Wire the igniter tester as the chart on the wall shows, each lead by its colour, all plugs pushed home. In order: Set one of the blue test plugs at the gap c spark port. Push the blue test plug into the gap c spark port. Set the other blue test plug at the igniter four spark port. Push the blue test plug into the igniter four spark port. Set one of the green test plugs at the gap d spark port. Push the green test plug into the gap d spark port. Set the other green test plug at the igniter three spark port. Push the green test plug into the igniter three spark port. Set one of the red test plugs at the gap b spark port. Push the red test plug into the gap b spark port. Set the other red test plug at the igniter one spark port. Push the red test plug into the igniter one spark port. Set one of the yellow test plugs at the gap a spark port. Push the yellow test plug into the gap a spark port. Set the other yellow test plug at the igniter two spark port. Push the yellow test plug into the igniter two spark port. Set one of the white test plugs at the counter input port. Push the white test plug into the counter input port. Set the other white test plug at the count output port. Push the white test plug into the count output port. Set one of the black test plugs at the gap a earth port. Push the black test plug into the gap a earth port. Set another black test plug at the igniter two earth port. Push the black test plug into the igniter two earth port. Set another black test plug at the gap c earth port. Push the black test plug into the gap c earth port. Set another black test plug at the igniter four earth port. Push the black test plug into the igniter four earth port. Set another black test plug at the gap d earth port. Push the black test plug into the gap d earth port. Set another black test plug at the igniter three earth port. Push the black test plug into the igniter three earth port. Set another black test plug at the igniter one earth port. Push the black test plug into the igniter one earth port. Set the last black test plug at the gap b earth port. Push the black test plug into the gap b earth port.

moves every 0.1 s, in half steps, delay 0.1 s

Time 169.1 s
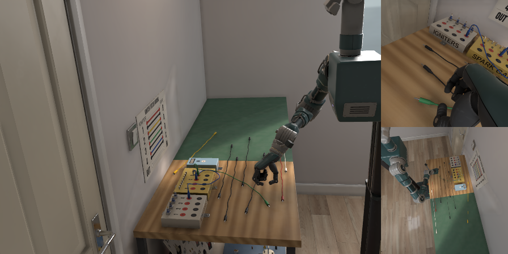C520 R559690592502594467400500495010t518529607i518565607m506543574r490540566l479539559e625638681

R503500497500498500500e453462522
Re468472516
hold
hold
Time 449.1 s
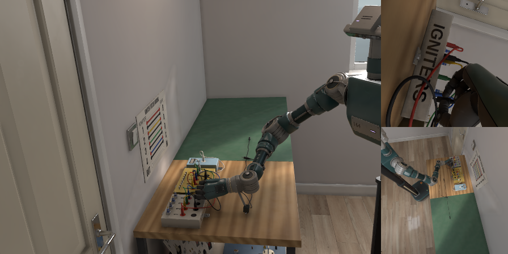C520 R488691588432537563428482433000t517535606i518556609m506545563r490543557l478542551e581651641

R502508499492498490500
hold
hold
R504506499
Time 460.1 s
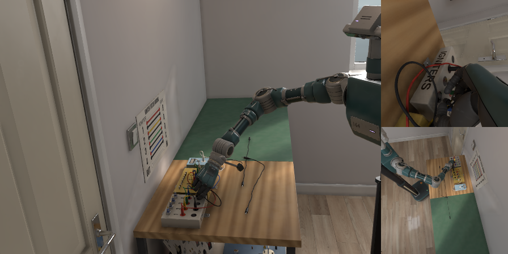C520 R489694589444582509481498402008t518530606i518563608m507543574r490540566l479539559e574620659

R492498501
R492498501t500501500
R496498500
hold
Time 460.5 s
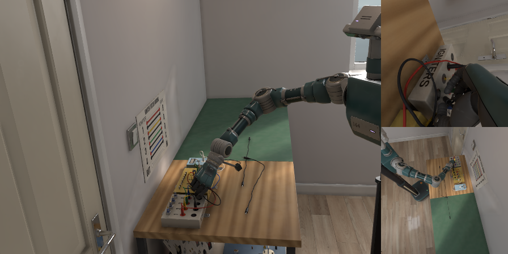C520 R487694590444583509481498402008t518530607i518563608m507543574r490540566l479539559e573619658

hold
hold
hold
R505496496484500504500
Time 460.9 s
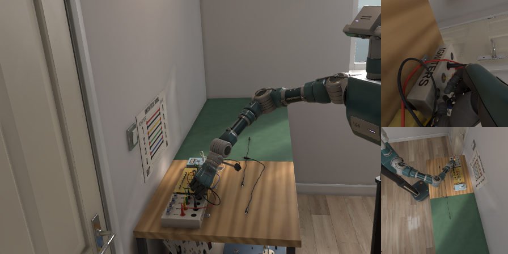C520 R487694590444582509481498402008t518531607i518563608m507543574r490540566l479539559e573619658

R507494495470500505500e526530518
R505492502464500507500
R505490502462500508500
R504486500462500508500
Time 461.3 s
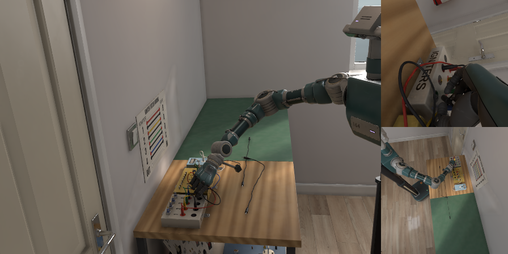C520 R487693589441580490482474405008t518531607i518563608m507543574r490540566l479539559e580629661

R504488500464500507500
R503492501475500507500
R503498501
hold
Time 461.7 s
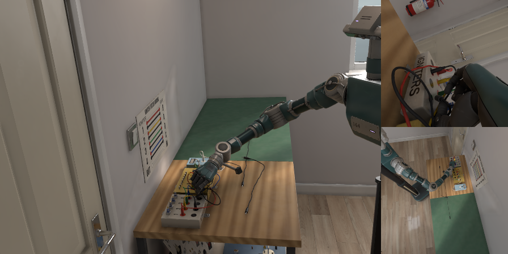C520 R487691589438574476483457411008t518531607i518563608m507543574r490540566l479539559e589642660

hold
R502502493514500497500t500499500
R503504490528500494500
R500502494534500494500
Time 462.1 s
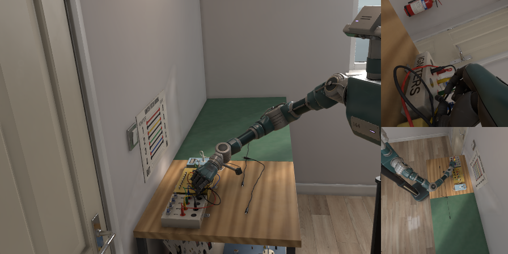C520 R487692588439577481483463409008t518530607i518563608m507543574r490540566l479539559e584636661

R502502499530500495500
R503500501520500497500
hold
hold
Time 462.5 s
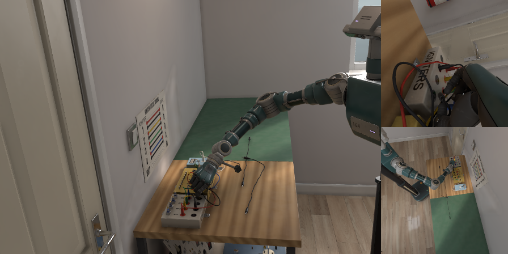C520 R487693589441581495481480404008t518530606i518563608m507543574r490540566l479539559e577625661

hold
hold
R507502495
R509504495
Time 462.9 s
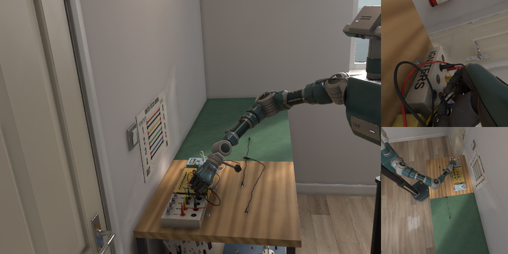C520 R487693589441581495481480404008t518530606i518563608m507543574r490540566l479539559e578625661

R509502495
hold
hold
hold
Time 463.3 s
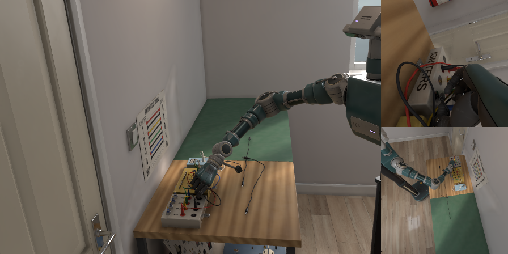C520 R488694589441581495482480404008t518530606i518563608m507543574r490540566l479539559e578625661

Rt500505500i501495500
hold
Ri501495500
Rt500499500i500499500
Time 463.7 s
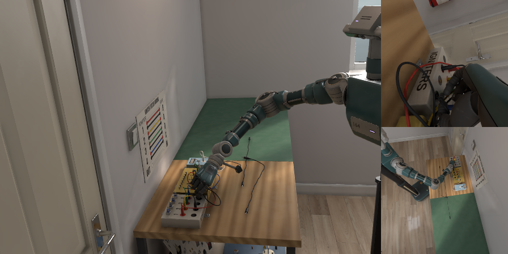C520 R488694589441581495482480404003t517534607i518560608m507543574r490540566l479539559e578625661

Rt500501498i500497498r500500499
Rt500503498i500496498m500500497r500500497l500500498
Ri501496498
Ri501496499m500500497r500500497l501500497
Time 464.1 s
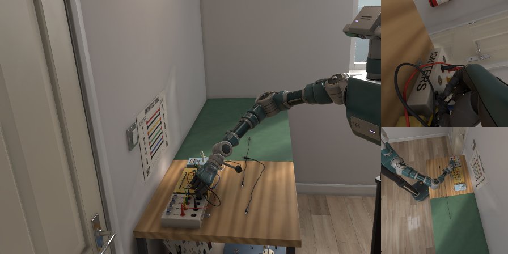C520 R488694589441581495482480404001t517534606i519557607m507543571r490540564l478540558e578625661

Rt501504498i501496499m500500497r500500497
Rt501505498i500496499m500500497l501501498
Rt501504499i500498500m500500497r500500497l500500498
Rt501501500i500500501m500500497l500500498
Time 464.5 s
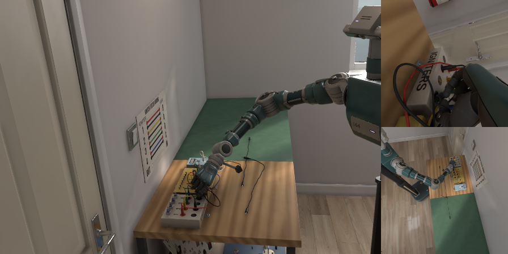C520 R488694589441581495482480404000t518537605i519553606m507543568r490540561l479540555e578625661

Ri500500501m500501498r500501498l500501498
Rt500501500l500501499
hold
R505496496i500499500m500500501
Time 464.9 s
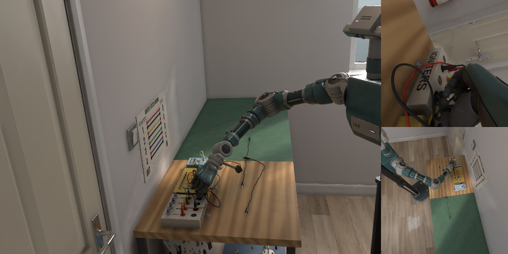C520 R488694589442581495482480404000t518538605i519553606m507544566r490541559l479541553e578625661

R507490495
R513482495t500501500
R519474495t500501500
R525466493t500501500i500499500
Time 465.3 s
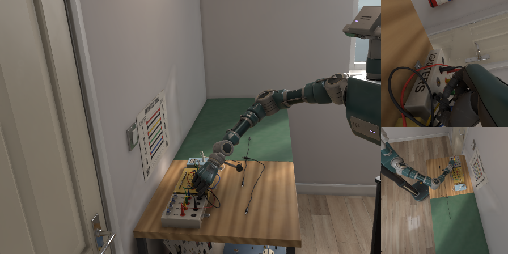C520 R490690588441581495481480404000t518539605i519553606m507544567r490541559l479541553e577621662

R529456491t500502500i500498500m500500499r500501500
R522460492t500503501i500497501m499500508r500499507l500498506
R515478494t500503501e500486504
Rt500504501i501497500
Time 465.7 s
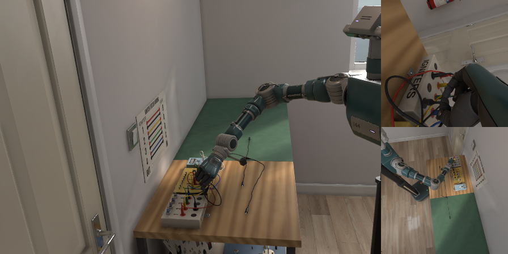C520 R493685588441581495481481404000t518540607i519552608m506543572r490540564l478539558e578615665

Rt500505500i501496499m500500502
Rt500505499
Rt500506499
Rt501502498i500498498
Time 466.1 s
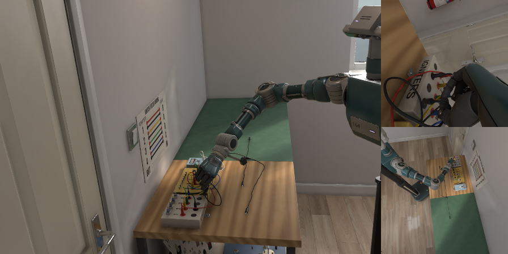C520 R493685588442581495481481404000t517541608i520552609m506543574r490540566l478539559e578615665

Rt501504497i500496497m500500499r500500499
Rt501507495i501493495m500500497r500500497l501501498
Rt501509495i501492495l501501497
Rm500500497r500500497
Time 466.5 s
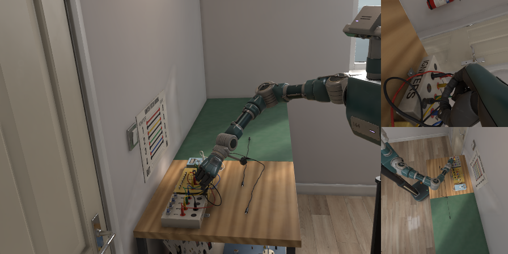C520 R493685588442581495481481404000t517542607i520551608m506544572r490540563l479540557e578615665

Rm500500497r500500497l501500498
Rm500500497r500500497l500500498
Rm500500497r500500497l500500498
Rm500500497r500500497l500500498
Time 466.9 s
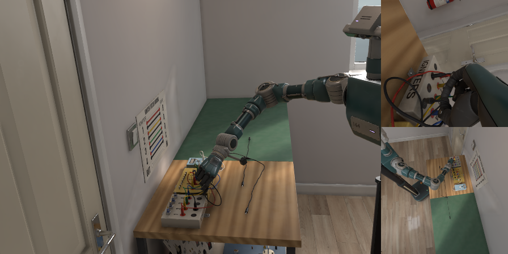C520 R493685588442581495481481404000t517542607i520551608m506544566r491540559l479540554e578615665

Rm500500497l500501498
Rm500500497r500501498l500501498
Rm500500497l500501498
Rm500501498r499501498l500501498
Rm500501498r499501499
Rm500501499l500501499
Rr500502499
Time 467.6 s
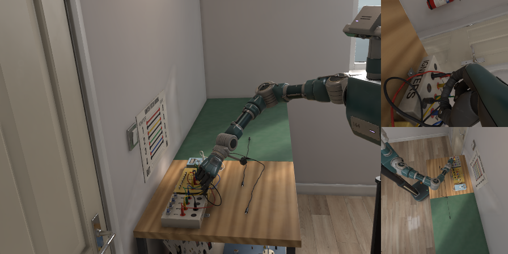C520 R493685588442581495481481404000t517542607i520551608m506545563r490542556l478542551e578615665

hold
hold
hold
hold
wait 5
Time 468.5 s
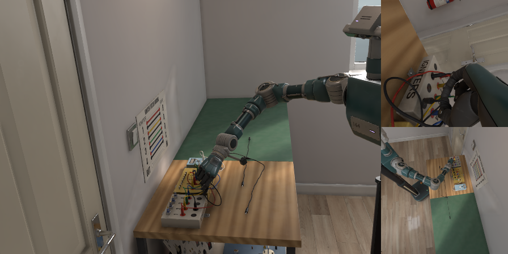C520 R493685588442581495481481404000t517542607i520551608m506545563r490543556l478542551e578615665

hold
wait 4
R507496497
R509482497
R515468494
